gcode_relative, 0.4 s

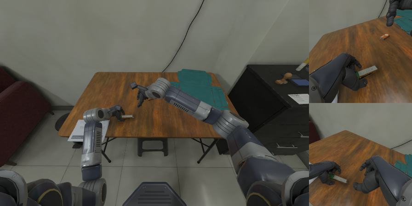R 557 95 156, -7 42 -91, 99 17 0, 27, tips 15 18 125, 15 76 126, 6 43 74, -10 40 66, -21 39 60. L 539 205 31, 6 -37 -93, -99 -16 0, 25, tips 15 -19 124, 15 -74 126, 6 -43 74, -10 -41 66, -22 -39 60. Base. Head 0 48. Camera 112 1 640, 67 0 -75, 0 -100 0

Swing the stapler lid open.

T2 G91 G1 X0.2 Y-0.4 Z50.8 A0.0 B0.0 C0.0 S24.4
